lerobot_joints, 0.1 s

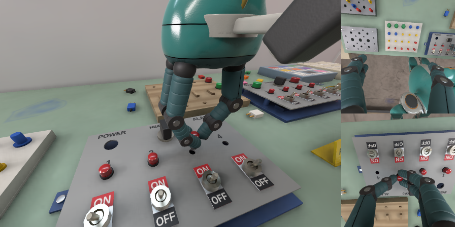R joints 79 50 -62 134 85 -97 9, 302 -101 73, 1 0 -100, 0 100 0, 2, tips 0 -10 145, 12 8 147, -12 10 147. L joints 15 138 24 103 -37 99 -59, 306 315 391, 0 0 -100, 0 -100 0, 126, tips 0 75 145, 12 -74 147, -12 -74 147. Torso joints 473. Base. Head -18 33. Camera 193 -27 184, 80 -26 -55, -30 -95 0
{"right_j1.pos": 79.2, "right_j2.pos": 50.5, "right_j3.pos": -62.2, "right_j4.pos": 134.1, "right_j5.pos": 84.6, "right_j6.pos": -96.6, "right_j7.pos": 8.8, "right_grip.pos": 2, "right_thumb_x.pos": 0.0, "right_thumb_y.pos": -10.2, "right_thumb_z.pos": 145.4, "right_index_x.pos": 11.5, "right_index_y.pos": 8.3, "right_index_z.pos": 146.6, "right_middle_x.pos": -11.5, "right_middle_y.pos": 9.5, "right_middle_z.pos": 146.8, "left_j1.pos": 15.0, "left_j2.pos": 137.8, "left_j3.pos": 24.2, "left_j4.pos": 103.1, "left_j5.pos": -36.9, "left_j6.pos": 98.9, "left_j7.pos": -58.8, "left_grip.pos": 100, "left_thumb_x.pos": 0.0, "left_thumb_y.pos": 75.1, "left_thumb_z.pos": 145.4, "left_index_x.pos": 11.5, "left_index_y.pos": -74.1, "left_index_z.pos": 146.5, "left_middle_x.pos": -11.5, "left_middle_y.pos": -74.1, "left_middle_z.pos": 146.5, "t1.pos": 472.7, "forward.pos": 0.0, "left.pos": 0.0, "turn_left.pos": 0.0, "pan.pos": -17.7, "tilt.pos": 33.0}

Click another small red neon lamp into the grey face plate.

{"right_j1.pos": 78.2, "right_j2.pos": 51.0, "right_j3.pos": -61.9, "right_j4.pos": 134.5, "right_j5.pos": 84.0, "right_j6.pos": -95.6, "right_j7.pos": 8.2, "right_grip.pos": 0, "right_thumb_x.pos": 0.0, "right_thumb_y.pos": -5.6, "right_thumb_z.pos": 143.1, "right_index_x.pos": 11.5, "right_index_y.pos": 6.2, "right_index_z.pos": 145.3, "right_middle_x.pos": -11.5, "right_middle_y.pos": 5.3, "right_middle_z.pos": 145.4, "left_j1.pos": 15.0, "left_j2.pos": 137.8, "left_j3.pos": 24.2, "left_j4.pos": 103.1, "left_j5.pos": -36.9, "left_j6.pos": 98.9, "left_j7.pos": -58.8, "left_grip.pos": 100, "left_thumb_x.pos": 0.0, "left_thumb_y.pos": 75.1, "left_thumb_z.pos": 145.4, "left_index_x.pos": 11.5, "left_index_y.pos": -74.1, "left_index_z.pos": 146.5, "left_middle_x.pos": -11.5, "left_middle_y.pos": -74.1, "left_middle_z.pos": 146.5, "t1.pos": 472.7, "forward.pos": -0.1, "left.pos": 0.0, "turn_left.pos": 0.0, "pan.pos": -17.7, "tilt.pos": 32.9}
